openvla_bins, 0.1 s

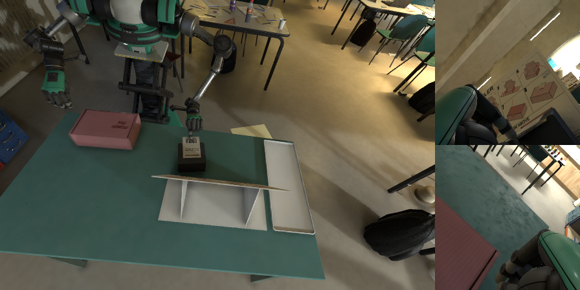R -629 -169 830, -11 68 72, 16 73 -67, 0, tips 14 43 124, 21 53 126, 4 51 125, -12 51 122, -28 53 109. L -121 -32 899, 4 99 -13, -17 13 98, 0, tips 15 -40 124, 16 -54 126, 6 -44 71, -10 -40 63, -21 -39 57. Base. Camera 1557, 13 -61 -78

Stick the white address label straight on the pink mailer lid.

128 128 128 128 128 128 0 128 128 128 128 128 128 128 128 128 128 128 128 128 128 128 128 128 128 128 128 128 0 128 128 128 128 128 128 128 128 128 128 128 128 128 128 127 128 128 128
